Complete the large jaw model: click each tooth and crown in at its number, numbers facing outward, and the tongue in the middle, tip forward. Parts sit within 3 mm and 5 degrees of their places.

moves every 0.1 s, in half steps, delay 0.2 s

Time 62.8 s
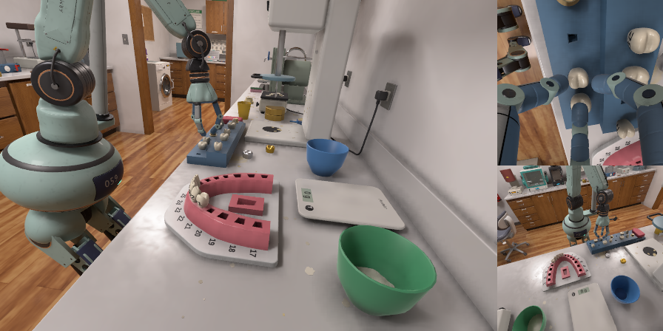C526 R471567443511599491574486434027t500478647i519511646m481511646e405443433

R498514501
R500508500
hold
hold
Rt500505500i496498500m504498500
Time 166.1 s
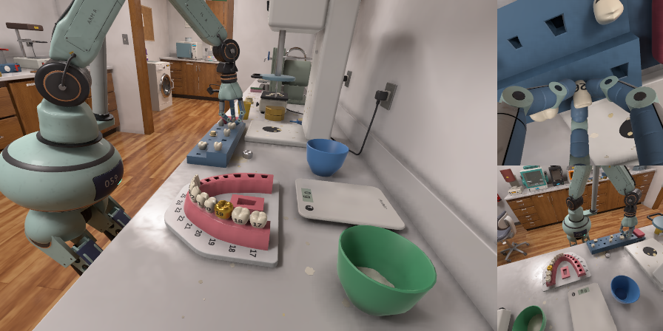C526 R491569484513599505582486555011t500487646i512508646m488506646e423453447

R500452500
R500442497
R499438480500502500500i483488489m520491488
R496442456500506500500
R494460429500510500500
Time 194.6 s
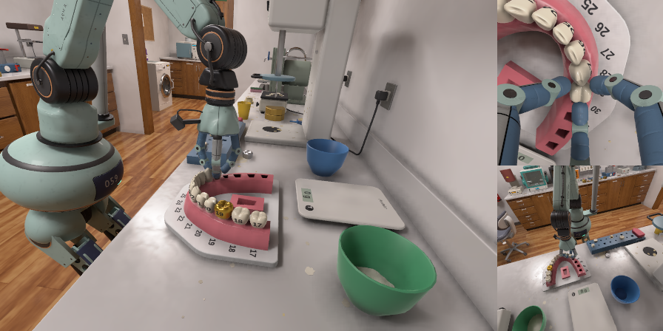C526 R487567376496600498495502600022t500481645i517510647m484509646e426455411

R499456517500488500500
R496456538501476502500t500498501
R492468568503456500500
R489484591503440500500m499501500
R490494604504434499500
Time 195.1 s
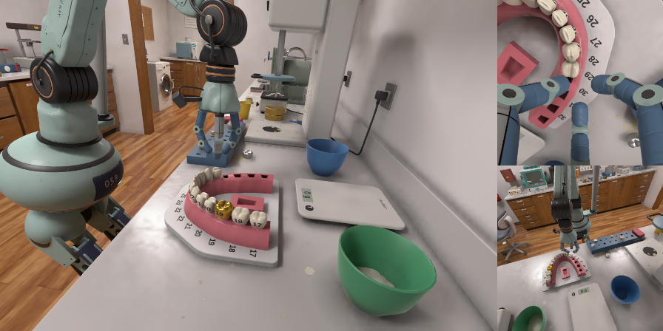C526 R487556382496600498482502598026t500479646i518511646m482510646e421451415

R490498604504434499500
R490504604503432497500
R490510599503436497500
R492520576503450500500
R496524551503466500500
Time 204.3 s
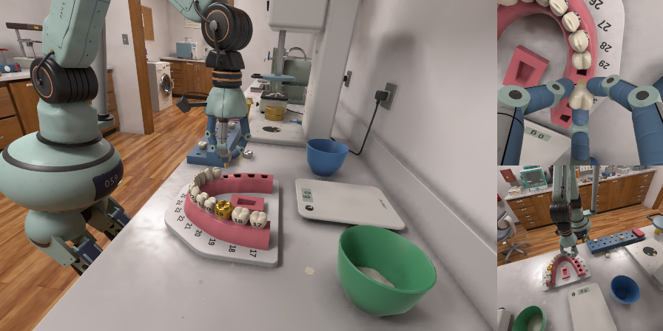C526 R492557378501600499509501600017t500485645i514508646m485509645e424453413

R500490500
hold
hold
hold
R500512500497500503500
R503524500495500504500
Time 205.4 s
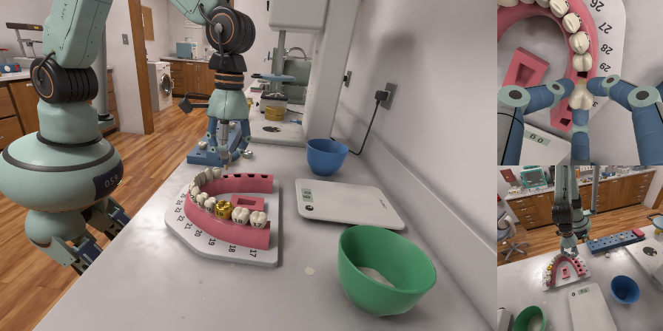C526 R492560378498600496509504600017t500485645i514508646m485509645e425454413

R500504500
hold
hold
R500506500t500514493i480490488m519489489
R500514500t500518491i476488484m523487485
R500518500m524487485
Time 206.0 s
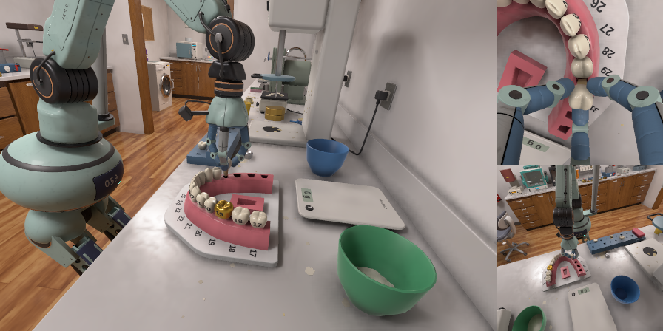C526 R492563378498600496509504600017t500485645i514508646m485509645e426455413

R500518500i476487484
R500518500
R500520500
R500524500
R500528500
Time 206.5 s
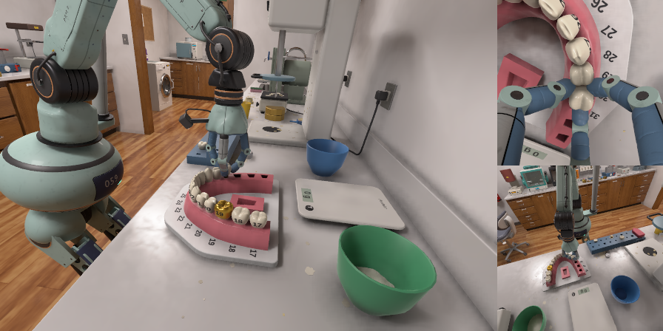C526 R492568378498600496509504600016t500486645i513508645m485509645e428457412

Rt500520489i473485481m526485482
Rt500523486i471483478m528483479
R500512500t500525484i469482475m531482476
R500502500
R500496500
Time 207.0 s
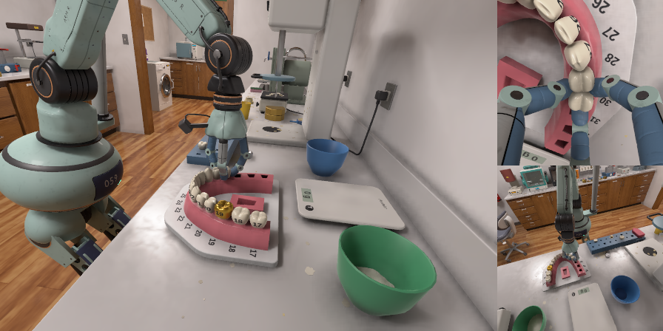C526 R492570378499600496509504600015t500486645i513508645m486508644e429457412

R500492500t500525484
Rt500520488i473485481m526485482
hold
Rt500522486i471483477m529483479
Rt500525484i468481473m532482475
Rt500519489i474485482m525485483
R501496502t500507497i490494496m509495496
R501498502t500499500i501501500m499500500
Rt500497500i502502500m497501500
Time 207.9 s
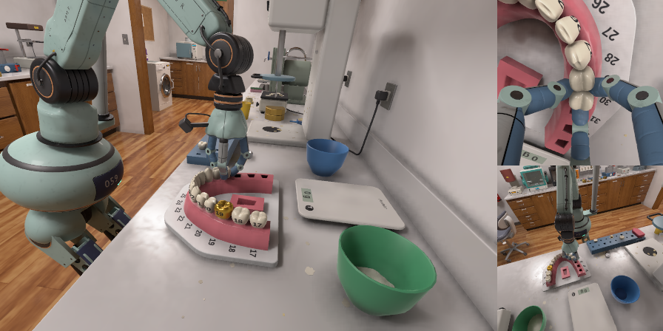C526 R492569378498600496509504600016t500486645i514508645m485509645e428457412

R500500500
hold
Rm501500500
R500498500
R500490500
R500480500
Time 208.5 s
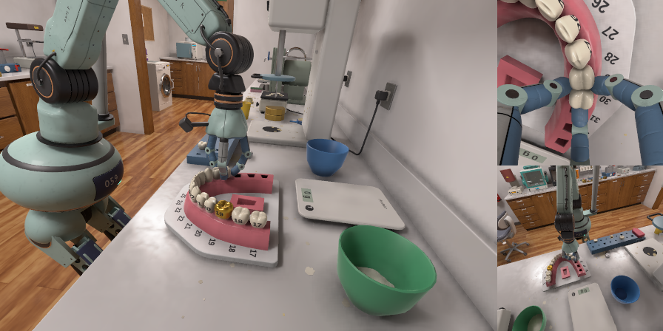C526 R492569378498600496509504600022t500482646i516510646m483510645e428457412

R500470500
R498460504t500498501i501500500m498501501
R494450521500494500500t500504499i493496497m505497498
R490448543500486500500t500499501i500499501m500500501
R485462571501478502500t500504499i494496498m505497498
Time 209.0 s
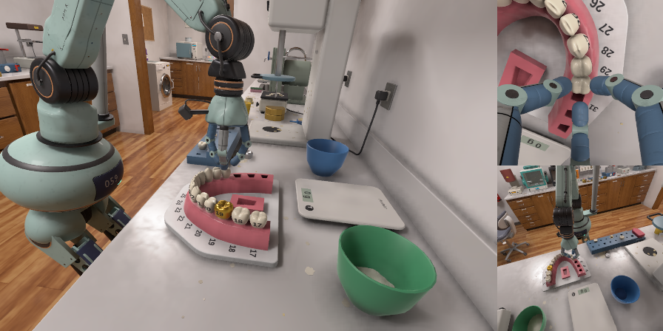C526 R492563378498600496509504600022t500482646i517510646m483510645e426455413

R479480592501472502500t500497501i503501502m498501502
R477492610503466500500
R475498620504462502500
R471500623503462503500
R473500624503462500500
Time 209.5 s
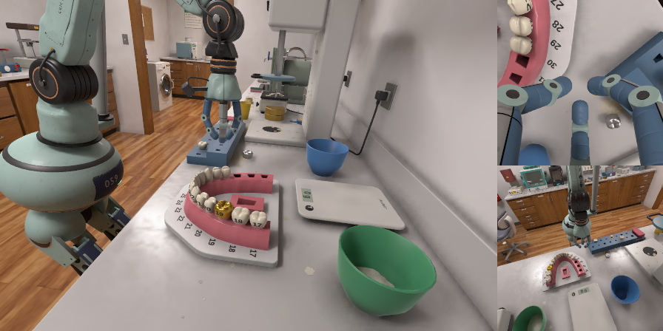C526 R487554402499600497483503599021t500481646i515509647m484509646e416448422

R473500624503462500500
R473502624504462502500
R473502627504460502500
R473502624506460500500
R473506616506464500500
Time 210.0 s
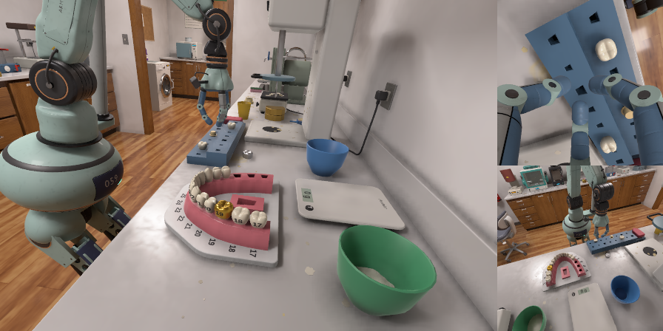C526 R480554436499600497450502586022t500481646i516509647m484509647e408444430

R477512602504470502500
R484520580503476500500
R490524556503482500500
R495516531
R498506510
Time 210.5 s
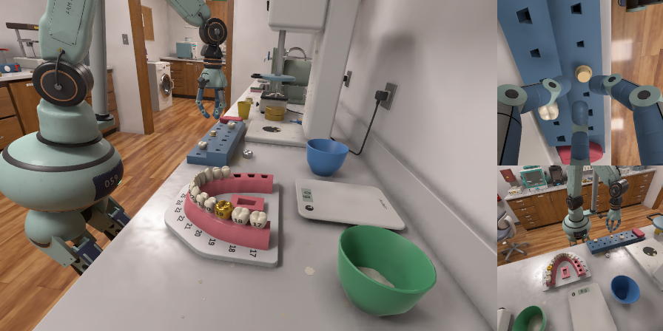C526 R474557461500600499428501569022t500481646i516509647m484510647e408444436

hold
hold
R503512500
R504524499
R503534500
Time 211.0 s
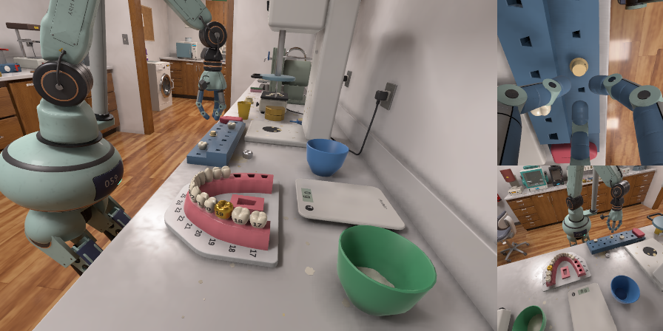C526 R474559465500600500425500567022t500481646i516509647m484510647e409444437

R501542502
R500542500499500498500
R502538499
R500530500
R500524500
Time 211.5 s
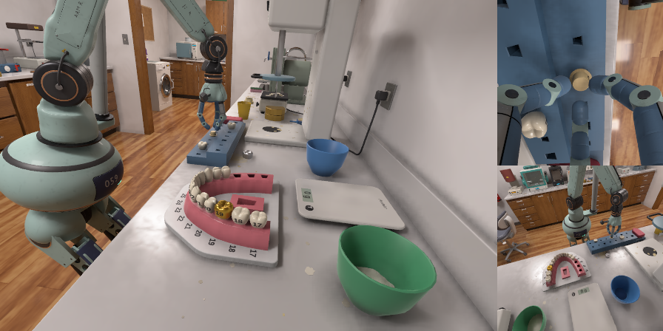C526 R474569465500600499425500567022t500481646i516509647m484510647e415447439

R500514500
R500508500
hold
hold
Rt500505500i495497500m505497500
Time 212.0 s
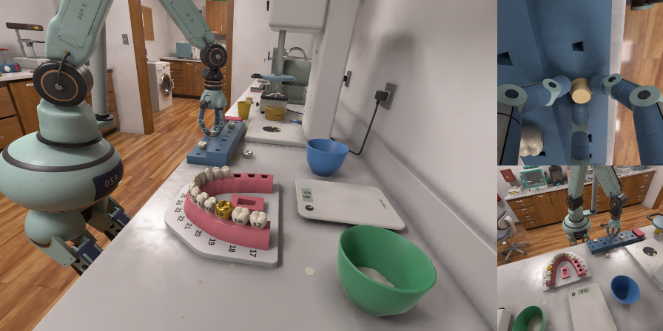C526 R474574465500600499425500567022t500481646i516509647m484510647e418449440

hold
Rt500505500i495497500m505497500
Rt500502499i495497498m505497498
R500502500t500509496i487493493m513493493
Rt500514492i480489487m520489487
Rt500516491i478488485m521488485
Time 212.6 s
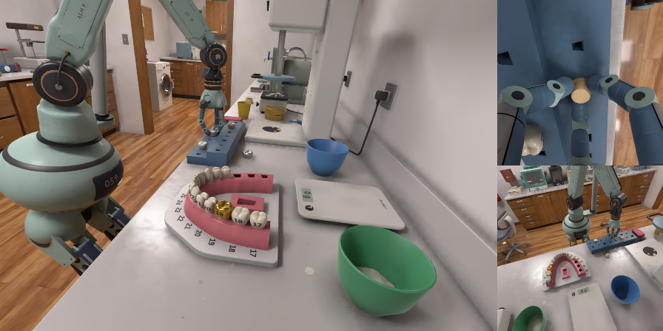C526 R474573465500600499425500567017t500484647i515508648m486508648e418449440

Ri479488486m521489486
Rm520489487
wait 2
R500490500
R500476500
R500462500
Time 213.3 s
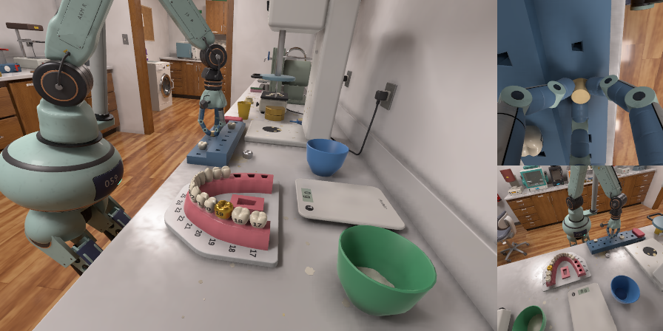C526 R474574465500600499425500567014t500485646i513507647m487507646e418449440

R500452500
R500444500
R502438496
R506438479500508500500
R511444458500518503500
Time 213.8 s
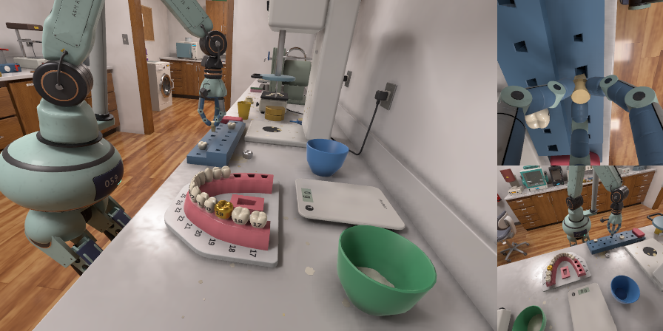C526 R474565465500600499425501567014t500485646i513507647m487507646e412445438

R520460432500530503500
R529480411500538500500
R536492395500544500500
R538498382500550500500
R537500378497552500500
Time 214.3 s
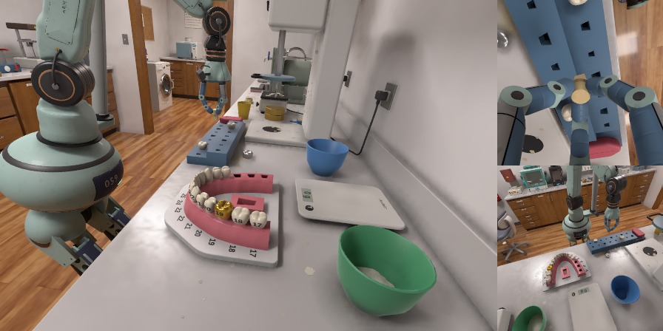C526 R478550451500600500440500580014t500485646i513507647m487507646e406443433

R537500378497552500500
R538500379497552500500
R540502378497552500500
R538502377498552501500
R537502381497550500500
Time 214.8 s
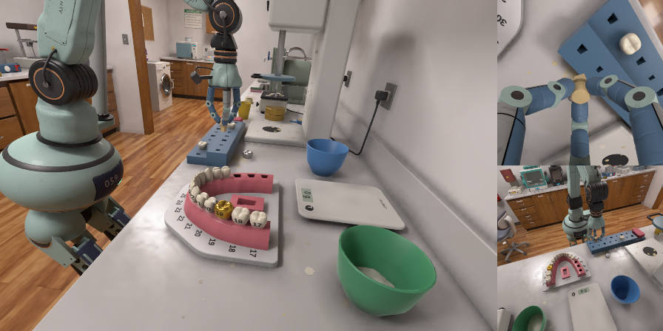C526 R488550419499600500484499599014t500485646i513507647m487507646e412446427

R535506390497548500500
R531512402499542498500
R525522422499532498500
R518526445497524500500
R509518471497512500500
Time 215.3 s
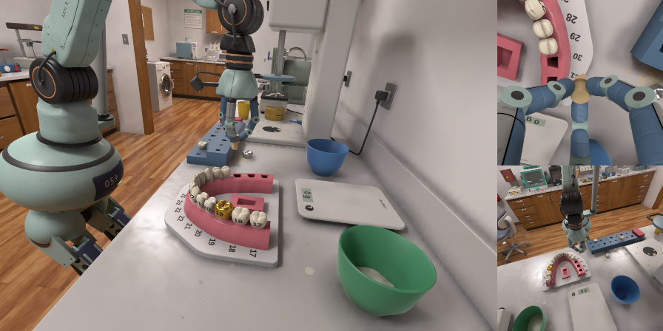C526 R497551391499600501526500597014t500485646i513507647m487507646e424453417

hold
hold
hold
R498510501503502500500
R497520500504502499500
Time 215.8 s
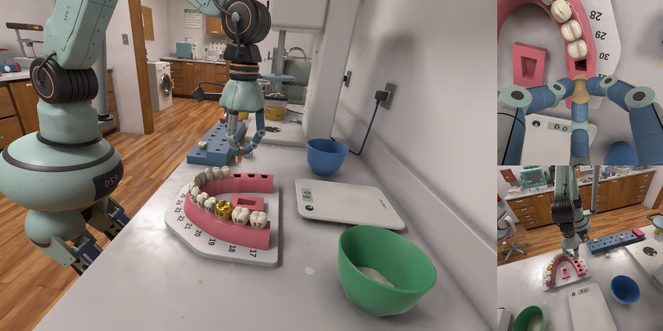C526 R500555380499600500539501592014t500485646i513507647m487507646e428456413

R497528500504500499500
R498532501
R500526500
R500518500
hold
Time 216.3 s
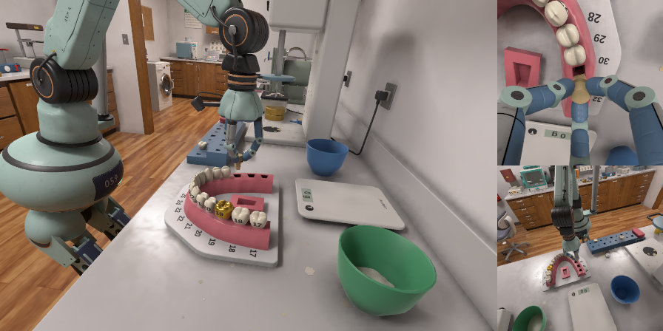C526 R499559381499600503540498592014t500485646i513507647m487507646e429458412

R500502500
hold
hold
R502506499500502500500
R500514497
R500520497
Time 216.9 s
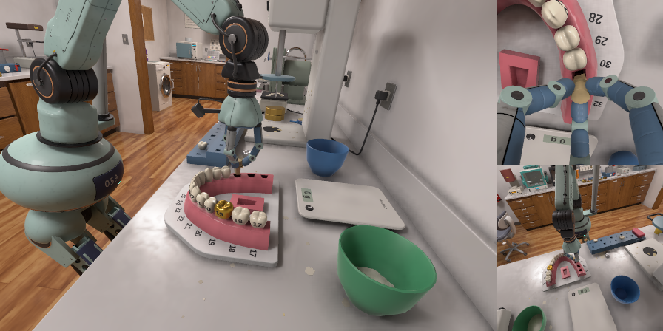C526 R499562381499600503540498592014t500485646i513507647m487507646e430458411

R500520500
R498520501
R500520500
R500522500i479489487m521490488
R500520500
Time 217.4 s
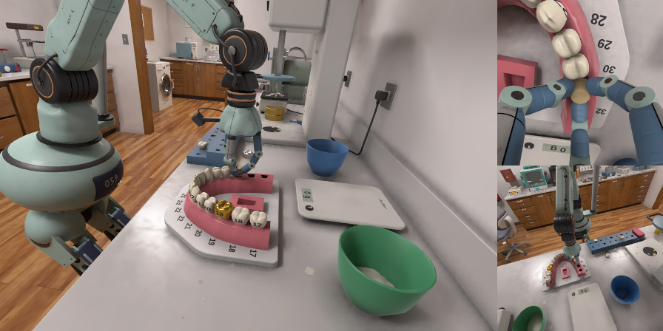C526 R499567380499600503541498591014t500485646i513507647m487507646e432460410

R500522500
R500518500500500500500m520489487
R499512498
R500504500
R500500500
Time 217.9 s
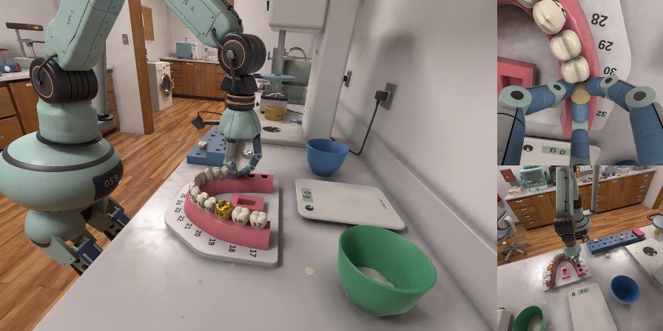C526 R499569380500600503540498591014t500486646i513507646m487507646e432460410

R500496500
hold
R500496500
hold
hold
Rt500507496i489494494m511494494
R500498500t500501500i499500500m501500500
Rt500498500i502501500m498501500
Rt500498500i502501500m498501500
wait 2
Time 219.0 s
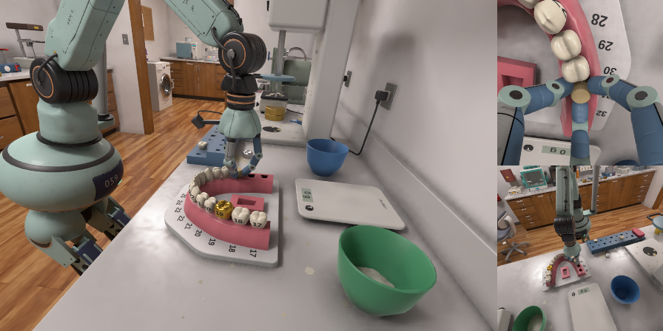C526 R499568380500600502540498591018t500483646i515509647m485509647e432460410

R500492500
R500480500i501501500
R500470500t500499500m499501500
R498462501500502500500t500494501i505503500m495503500
R502456511500516500500t500489501i509505500m490506500
R504456526501532502500t500490500
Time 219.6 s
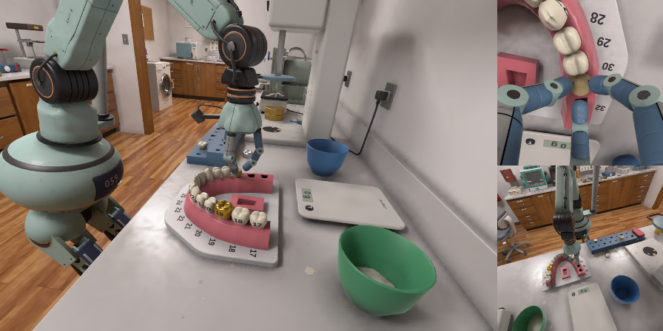C526 R500564380500600502540498591020t500483646i516509647m484509647e431459411

R506470540500550503500
R508484552498568501500
R511494562500580500500
R512500569501590502500
R511500570501594502500
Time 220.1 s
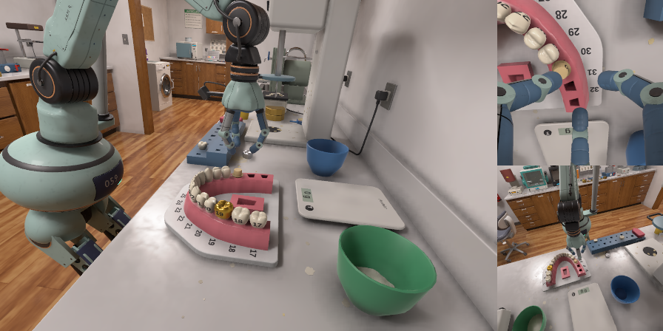C526 R501555388500600501571499571042t500471646i525514647m475515647e427455416

R511500570501592502500
R512500572500594500500
R512502572500594500500
R511502570503592500500
R511506567503592500500
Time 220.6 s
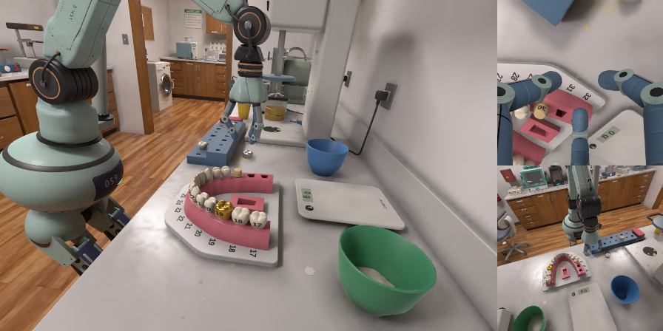C526 R504555405500600501600500502043t500471646i525514647m474515647e427454422

R512516569500594500500
R511528570500592500500
R510540566502586499500
R510552557502576499500
R508560543502560499500
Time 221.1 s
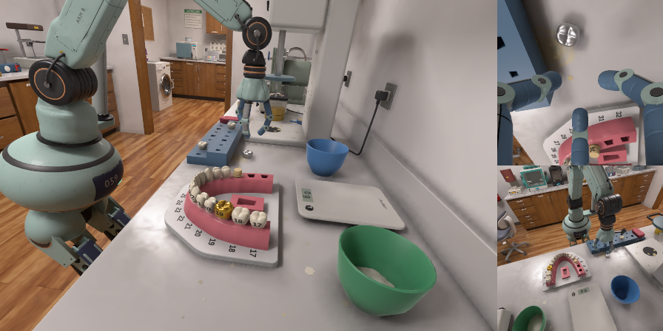C526 R507559426500600500560500420043t500471646i525514647m474515647e430456428

R505562530500542500500
R502540517500522500500
hold
hold
R499498498502500499500
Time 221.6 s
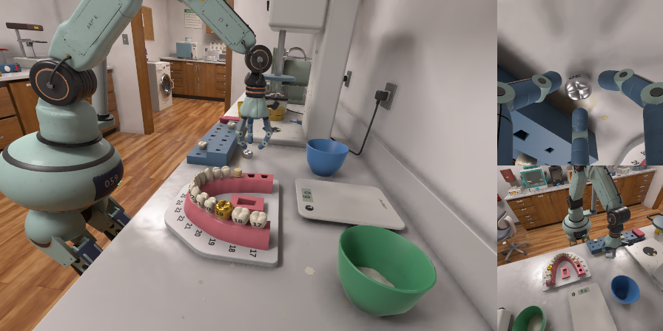C526 R509573437500600499515499401043t500471646i525514647m474515647e437461432

R502500499
hold
R499502498500498500500m501500500
R489504494500492500500
R480508489500486500500
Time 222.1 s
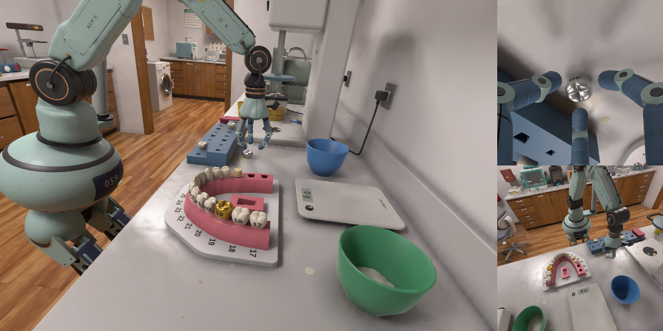C526 R509573437500600500514500401043t500471646i525514647m474515647e437461432

R484516490500488500500
R495522497
R500524500
R500520500
R500514500
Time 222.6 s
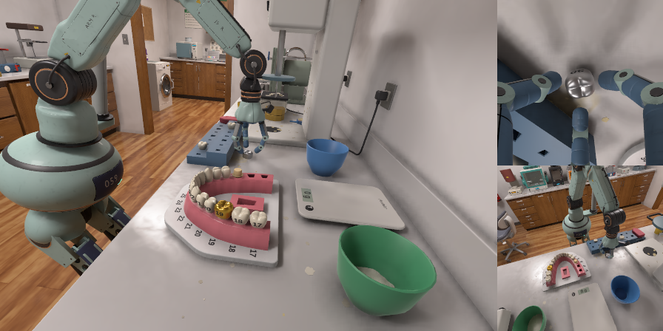C526 R506576435500600500522500402042t500471646i525514647m475515647e436461432

hold
R500502500
Rt500504501i495497500m504497500
hold
Rt500505500i495497500m505497500
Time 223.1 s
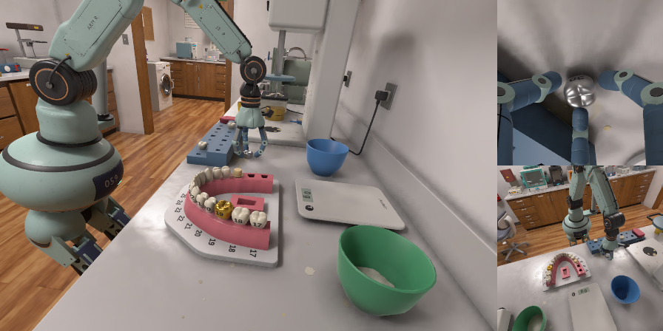C526 R506579435500600500522500402042t500471646i525514647m475515647e438462432

Rt500506500i494497500m505497500
Rt500506500i494497500m505497500
Rt500505498i493496497m507496497
Rt500515493i481489489m519489490
Rt500524486i471483479m529483480
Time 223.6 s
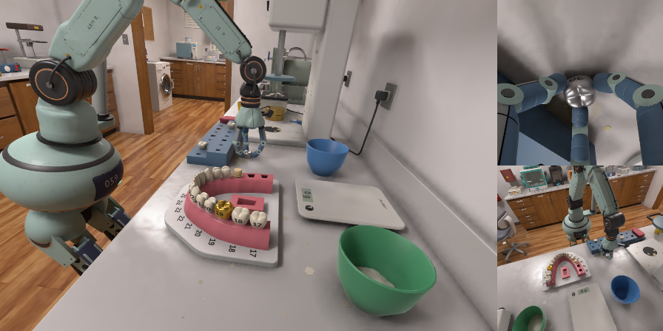C526 R506579435500600500522500402031t500476648i520511648m480512647e438462432

Rt500526486i469482478m531482478
Rt500525486i471482479
hold
Rm529481479
hold
